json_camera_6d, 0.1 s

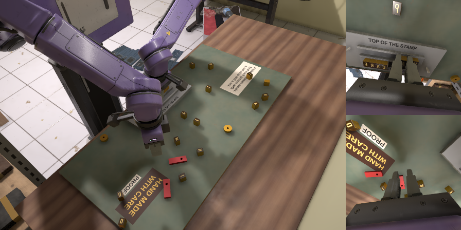R -47 92 726, 8 65 76, -20 -73 65, 19. L -55 -43 870, -4 57 82, -61 63 -47, 13. Camera 687, -8 -64 -76
{"right": {"position": [-0.047, 0.092, 0.726], "rotation": [-0.976, 0.207, -0.073, -0.204, -0.734, 0.647], "gripper": 0.019}, "left": {"position": [-0.055, -0.043, 0.870], "rotation": [0.788, 0.521, -0.328, -0.615, 0.631, -0.473], "gripper": 0.013}}

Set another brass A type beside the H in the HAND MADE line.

{"right": {"position": [-0.047, 0.092, 0.727], "rotation": [-0.976, 0.207, -0.073, -0.204, -0.734, 0.647], "gripper": 0.019}, "left": {"position": [-0.055, -0.042, 0.873], "rotation": [0.789, 0.490, -0.371, -0.615, 0.629, -0.476], "gripper": 0.006}}
